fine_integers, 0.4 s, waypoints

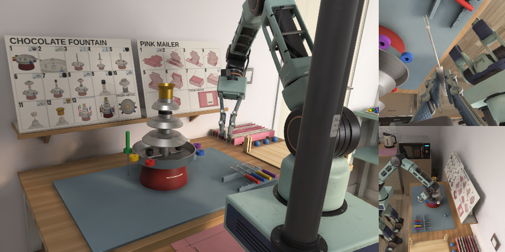R 430 -37 1056, -45 35 -82, -61 -79 0, 11. Base. Camera -390 497 1358, 86 -42 -29, -42 -90 5
42968,-3700,105617,-26752,9098,8388,1147,0,0,0

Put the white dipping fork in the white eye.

48298,-40,109590,-21201,12217,10886,0,0,-1,0
